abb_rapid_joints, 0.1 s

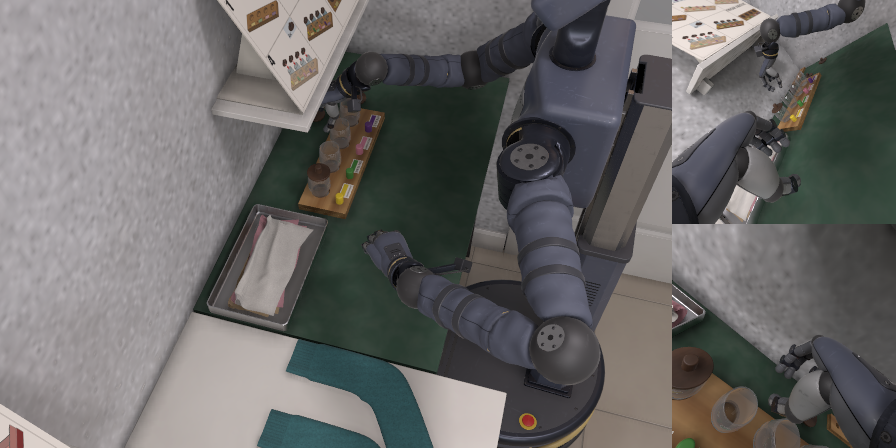R joints 35 19 -41 104 12 -80 36, 589 -75 134, 14 3 -99, 98 15 14, 30, tips 15 25 124, 23 69 126, 7 69 125, -10 41 66, -21 39 59. L joints 80 111 -116 138 128 -19 -74, 299 269 157, 21 -27 -94, -57 74 -35, 40, tips 15 -19 124, 21 -74 125, 4 -74 126, -13 -75 122, -28 -77 110. Torso joints 757. Base. Camera 67 1087 1372, 24 -57 -79, -94 -33 -5
T_ROB_R: MoveAbsJ [35.3,18.5,-40.6,103.9,12.3,-80.0,36.2], vmax, fine, tool0;
T_ROB_R: g_MoveTo 29.7;
T_ROB_R: Set_thumb [15.1,24.5,124.3];
T_ROB_R: Set_index [23.5,69.2,125.6];
T_ROB_R: Set_middle [6.5,69.4,125.4];
T_ROB_R: Set_ring [-9.5,40.7,66.1];
T_ROB_R: Set_little [-20.9,38.9,59.3];
T_ROB_L: MoveAbsJ [80.0,111.4,-116.2,138.0,128.5,-19.4,-74.3], vmax, fine, tool0;
T_ROB_L: g_MoveTo 40.1;
T_ROB_L: Set_thumb [14.7,-19.2,124.4];
T_ROB_L: Set_index [21.0,-74.3,125.1];
T_ROB_L: Set_middle [3.6,-74.4,125.5];
T_ROB_L: Set_ring [-12.6,-75.1,121.7];
T_ROB_L: Set_little [-27.5,-76.7,109.5];
Set_torso [756.8];
Set_base [0.0,0.0,0.0];

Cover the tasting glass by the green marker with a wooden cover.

T_ROB_R: MoveAbsJ [34.0,21.9,-38.2,103.8,13.2,-76.6,35.4], vmax, fine, tool0;
T_ROB_R: g_MoveTo 30.2;
T_ROB_R: Set_thumb [15.0,24.9,124.3];
T_ROB_R: Set_index [23.5,69.3,125.6];
T_ROB_R: Set_middle [6.5,70.0,125.3];
T_ROB_R: Set_little [-20.6,39.0,59.5];
T_ROB_L: g_MoveTo 40.0;
T_ROB_L: Set_thumb [14.8,-19.8,124.4];
T_ROB_L: Set_middle [3.6,-74.5,125.5];
T_ROB_L: Set_little [-27.4,-76.4,109.5];
